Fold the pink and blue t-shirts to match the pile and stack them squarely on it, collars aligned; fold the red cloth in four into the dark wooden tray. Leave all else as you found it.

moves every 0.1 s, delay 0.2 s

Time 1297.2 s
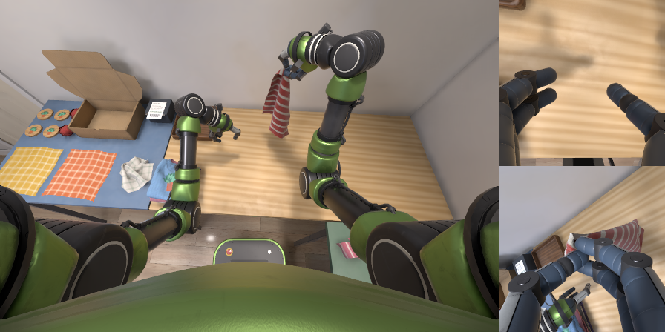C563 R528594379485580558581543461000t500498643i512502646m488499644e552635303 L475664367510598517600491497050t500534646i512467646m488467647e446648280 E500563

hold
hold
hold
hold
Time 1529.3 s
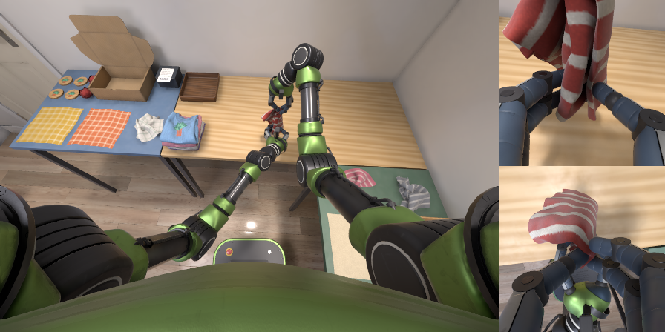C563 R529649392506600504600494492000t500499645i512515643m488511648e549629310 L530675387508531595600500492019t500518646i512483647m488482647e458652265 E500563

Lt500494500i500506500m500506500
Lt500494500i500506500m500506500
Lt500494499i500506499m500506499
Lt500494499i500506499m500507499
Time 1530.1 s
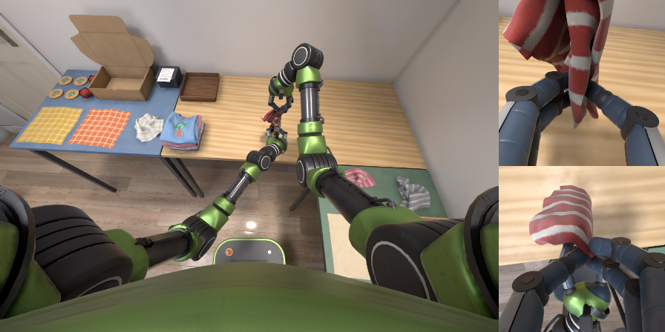C563 R529649392506600504600494492000t500499645i512515643m488511648e549629310 L530675387508531595600500492001t500509647i512492648m488491648e458652265 E500563

Lt500476488i500516491m500517491
Lt500467480i500523486m500525486
Lt500466478i500525485m500527485
Lt500467479
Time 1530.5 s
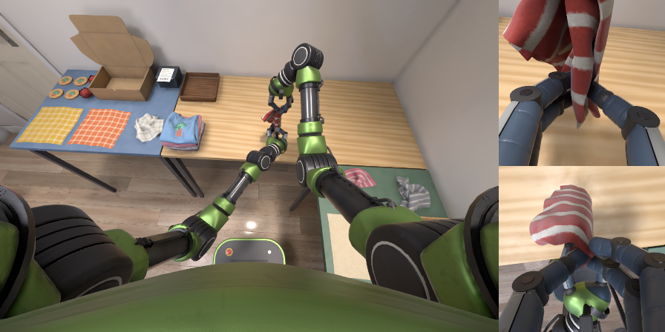C563 R529649392506600504600494492000t500499645i512515643m488511648e549629310 L530675387508531595600500492000t500510647i512494648m488492648e458652265 E500563

hold
Lm500524486
hold
hold
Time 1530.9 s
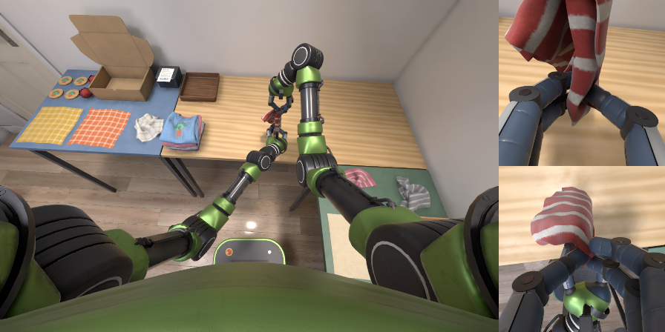C563 R529649392506600504600494492000t500499645i512515643m488511648e549629310 L530675387508531595600500492000t500507646i512495647m488494647e458652265 E500563

hold
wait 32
R500499499 L498499499500501502500
R500499499500501501500 L497499499500501504500
R501499500500501502500 L494498498500501508500
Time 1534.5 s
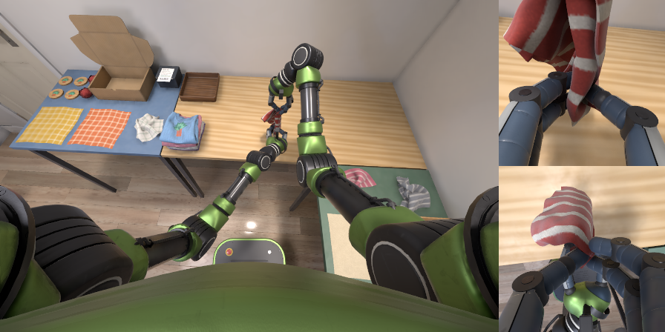C563 R529649392506600504600494492000t500499645i512515643m488511648e549629310 L530675387508531595600500492000t500507645i512495647m488494647e458652265 E500563

R501499500500502503500 L492497497500502511500
R502499499500502503500 L490497497500502513500
R501499499500503504500 L490497497499502514500
R501499499500503504500 L490496498499502514500
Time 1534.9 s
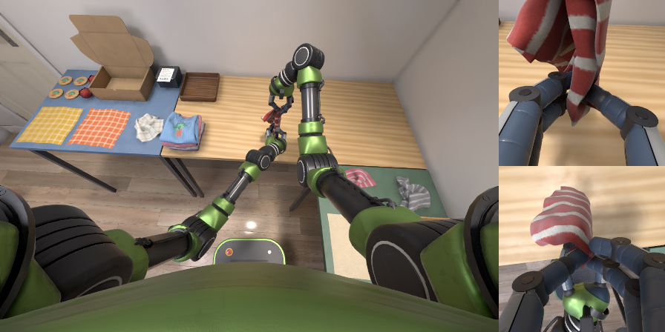C563 R530649392505600504600496492000t500499645i512515643m488511648e550629310 L528675387507531595599507490000t500507645i512495647m488494647e458652264 E500563

R501500500500503504500 L490496498499502514500
R501500500500503504500 L490496498500502514500
R501500500500503504500 L490496497500502514500
R501500500500502504500 L490495497500503514500
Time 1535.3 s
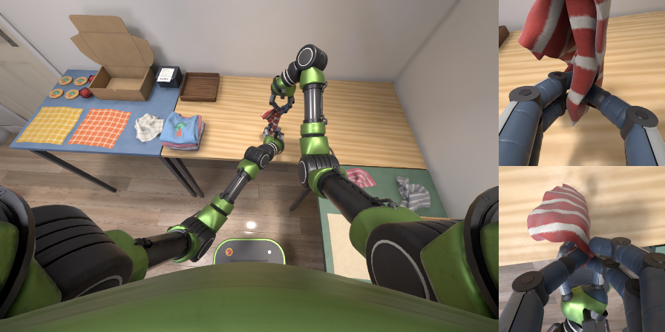C563 R530649393501600503599500488000t500499645i512515643m488511648e551629310 L525674386505533594597522487000t500507645i512495647m488494647e457652264 E500563

R501500500500502503500 L490495497500503514500
R501500500500502503500 L490495498499503514500
R500500500500503504500 L489495498499502513500
R500500500500502505500 L489495498498503513500
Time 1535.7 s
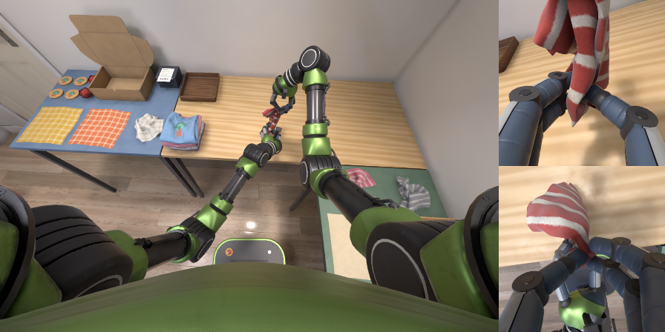C563 R530649393496600503599504486000t500499645i512515643m488511648e552630310 L522673386502534594592537485000t500507645i512495647m488494647e457652264 E500563

R501501500499502505500 L489494498498504513500
R501501500499501506500 L488494499497505513500
R501501501499501506500 L488493500497505513500
R501501501499501506500 L487492501497505513500
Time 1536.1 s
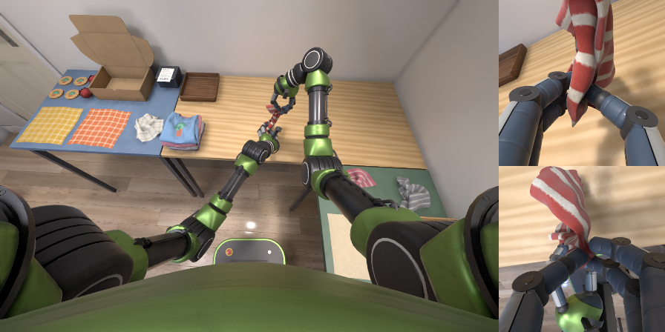C563 R530650393492600503598509483000t500499645i512515643m488511648e553630309 L519672385500536593585549481000t500507645i512495647m488494647e456652264 E500563

R500502501499501506500 L487492502497505513500
R500503501499501506500 L487492502497505513500
R500503501499501506500 L487492502497505512500
R501503501499501506500 L487491503497505512500
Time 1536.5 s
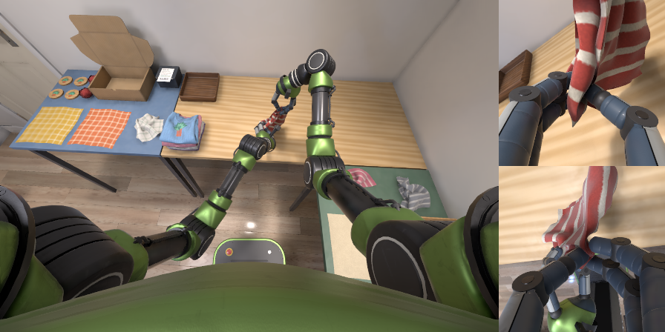C563 R531651394485599501597515482000t500499645i512515643m488511648e555630309 L515670386501539592576560474000t500507645i512495647m488494647e457652266 E500563

R500503501499501506500 L488490503497505512500
R500503501499501506500 L489490504496506513500
R500503501500500506500 L490491503496506513500
R500503501500499506500 L490491503496506513500
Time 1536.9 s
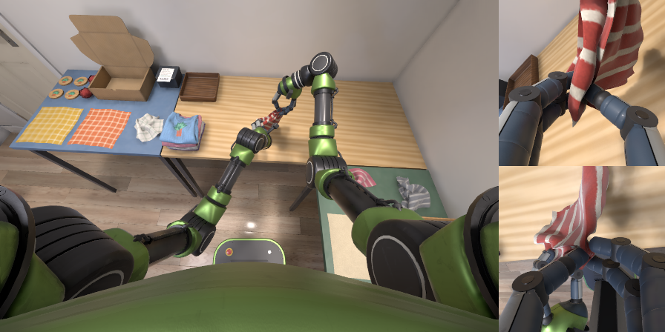C563 R531652394478598500596521480000t500499645i512515643m488511648e557630309 L511667387501542591565569468000t500507645i512495647m488494647e457651268 E500563

R500502501501498505500 L490490504496506512500
R499502501501497505500 L490490504495506512500
R498502500502496505500 L491490504495507511500
R498503500502496505500 L491490504495507511500
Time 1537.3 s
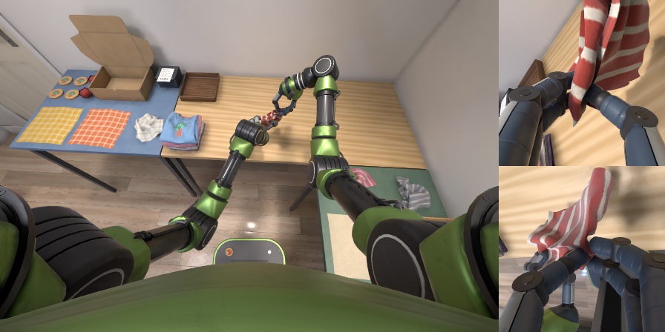C563 R530653395472596500594528481000t500499645i512515643m488511648e558630309 L508665388501546589552576461000t500507645i512495647m488494647e459650272 E500563

R498503500502496505500 L491490504495507511500
R498503500501497505500 L491489505495506512500
R498503500501497505500 L492489506495506512500
R497503500501497505500 L493488506496506512500
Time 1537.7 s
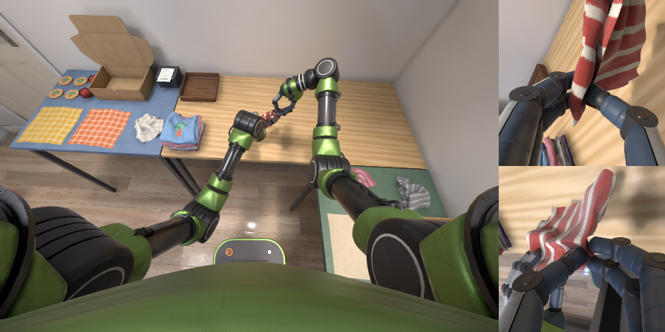C563 R530654395466594500593533486000t500499645i512515643m488511648e559630309 L506662390502551586540579453000t500507645i512495647m488494647e460648277 E500563

R497503500501497505500 L493489506496507511500t500470481
R497503500501497504500 L494489505496506510500
R498502500501497503500 L495491504497504508500
R499501499501498502500 L496494502498502505500
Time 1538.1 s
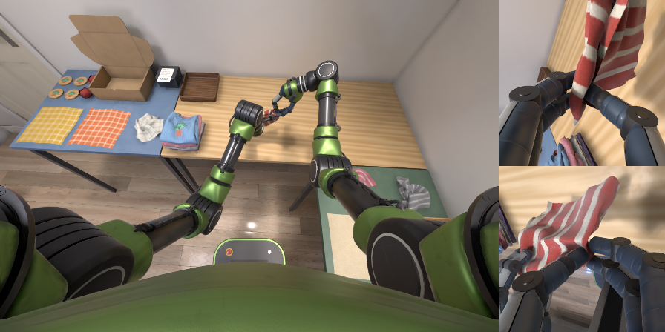C563 R529656396461592500592539489000t500499645i512516643m488510648e559629309 L503659392501555584526581447000t500507645i512495647m488495647e462645282 E500563

hold
L498498499
hold
hold
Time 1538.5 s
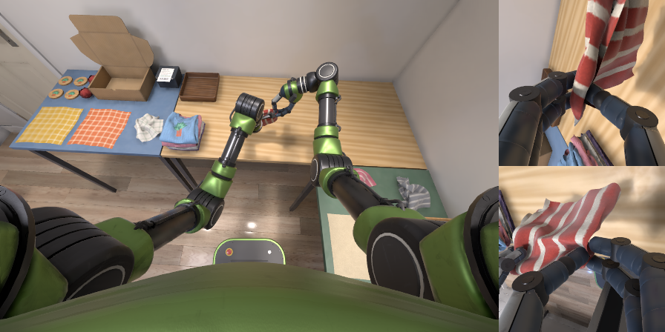C563 R528656396458591500590542492000t500499645i512516643m488510648e560629310 L502657393500558582518580443000t500507645i512495647m488495647e464643285 E500563

hold
hold
hold
hold
